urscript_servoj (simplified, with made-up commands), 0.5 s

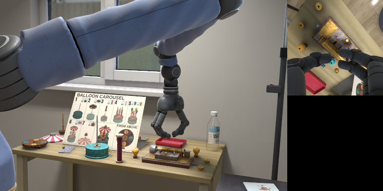R joints 121 42 -129 101 -68 16 6, 795 -346 103, 4 -2 -100, -74 67 -4, 14, tips 0 -19 159, 15 17 161, -15 18 160. Torso joints 454. Camera -418 -803 446, 89 43 -14, 43 -90 2
servoj([2.1077, 0.7401, -2.2600, 1.7597, -1.1900, 0.2795, 0.1123])
rq_move(232)
set_thumb([0.000, -0.019, 0.159])
set_index([0.015, 0.017, 0.161])
set_middle([-0.015, 0.018, 0.160])
set_torso([0.454])

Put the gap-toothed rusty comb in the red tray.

servoj([2.1380, 0.8157, -2.2447, 1.9069, -1.1838, 0.2101, -0.4287])
rq_move(233)
set_index([0.015, 0.017, 0.160])
set_middle([-0.015, 0.017, 0.160])
set_torso([0.453])
